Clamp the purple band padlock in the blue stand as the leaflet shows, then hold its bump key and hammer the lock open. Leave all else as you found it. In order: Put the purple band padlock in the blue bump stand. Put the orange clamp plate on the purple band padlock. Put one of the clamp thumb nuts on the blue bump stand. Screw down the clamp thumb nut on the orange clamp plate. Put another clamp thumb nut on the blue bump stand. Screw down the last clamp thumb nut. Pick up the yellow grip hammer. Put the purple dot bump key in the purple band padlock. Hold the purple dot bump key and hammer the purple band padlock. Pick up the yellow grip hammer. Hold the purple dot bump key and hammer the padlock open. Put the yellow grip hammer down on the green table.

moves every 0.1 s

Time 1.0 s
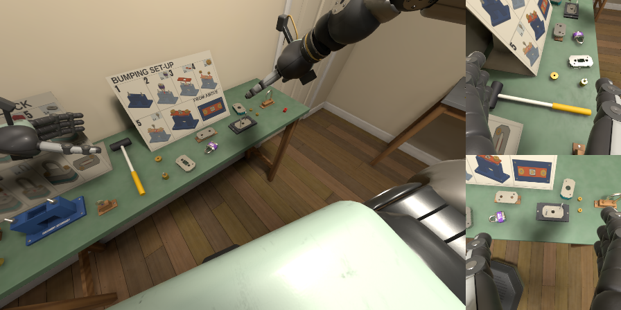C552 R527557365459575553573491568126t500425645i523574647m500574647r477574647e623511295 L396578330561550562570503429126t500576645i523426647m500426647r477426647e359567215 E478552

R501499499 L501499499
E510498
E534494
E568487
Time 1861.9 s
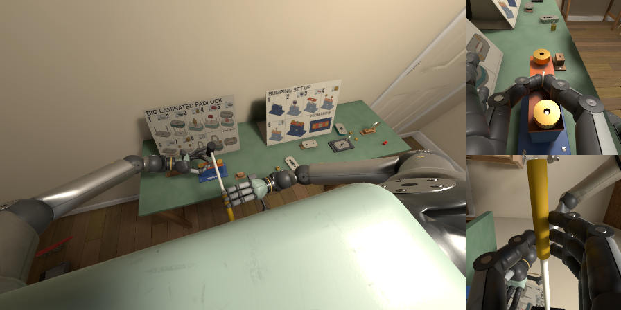C558 R497636289407493464513402484011t500483645i523513646m500513646r477512646e623587295 L472661338594531516515503401000t500507644i523420645m500494646r477422645e381593264 E484558

R476459490514502505500
R481481494506501502500
R495508499498500499500
R510545507486498495500
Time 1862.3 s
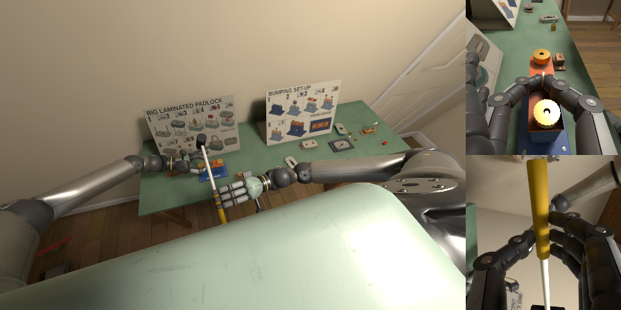C558 R490628287407494465515404475011t500483645i523513646m500513646r477513646e623587296 L472661338594531516515503401000t500507644i523420645m500494646r477422645e382593264 E484558

R520574512476496492500e480527503
R524588514472496491500e472534504
R521553510483498494500
R517481501506501502500i500491496r500488495
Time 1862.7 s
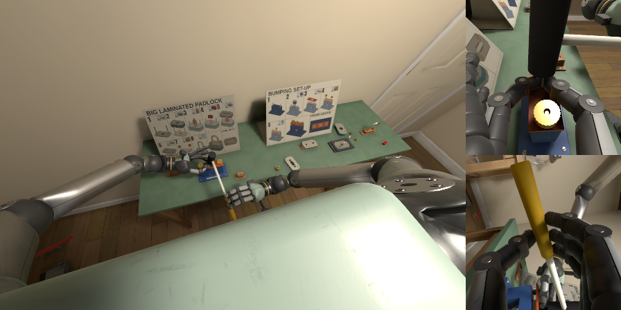C558 R499657292408492463506400508012t500483645i523509645m500513646r477517648e615598296 L472661337594531516515503401000t500507644i523420645m500494646r477422645e381593264 E484558

R514426494524503507500i500496498r500483493
R506425492524504507500i500491496r500488495
R487482495505501502500i500487495r500493497
R474531499490498497500
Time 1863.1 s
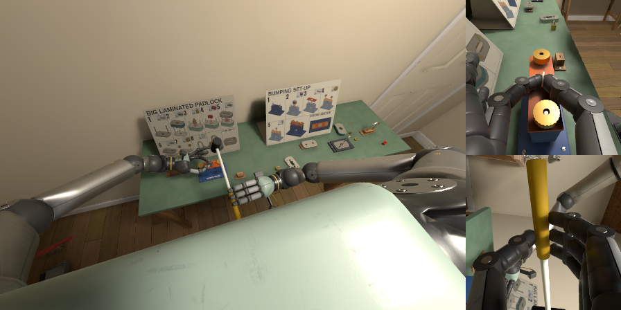C558 R500636291407494464512402484011t500483645i523513646m500513646r477513646e624585295 L472661338594531516515504401000t500507644i523420645m500494646r477422645e381593265 E484558

R480529500490498497500i500489496r500490497
R493509500
hold
R501499498
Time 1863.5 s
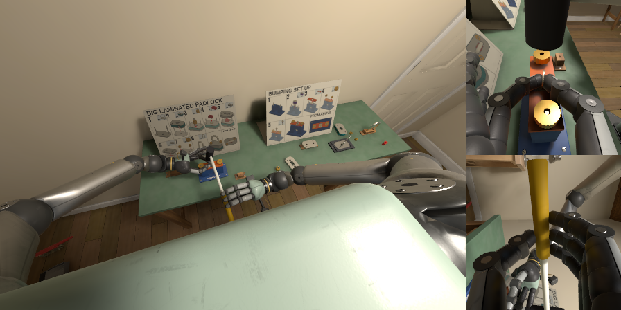C558 R496643291407493463510401494011t500483645i523513646m500513646r477512646e620592296 L472661338594531516515503401000t500507645i523420645m500494646r477422645e382593264 E484558

hold
hold
L500500500500501500500
L500500500500503500500
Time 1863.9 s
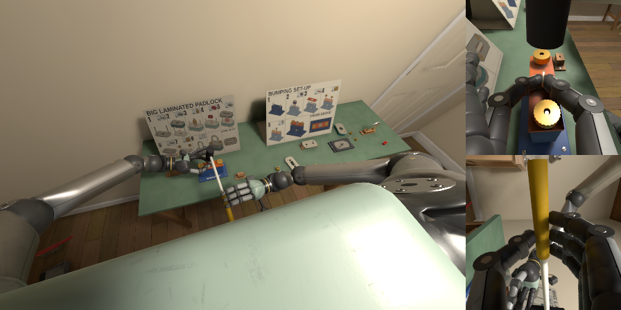C558 R495643291407494463509401493011t500483645i523513646m500513646r477512646e620592296 L472661338594531515515503401000t500507645i523420645m500494646r477422645e382593264 E484558

L500500500500503500500
hold
hold
L500501498500494500500
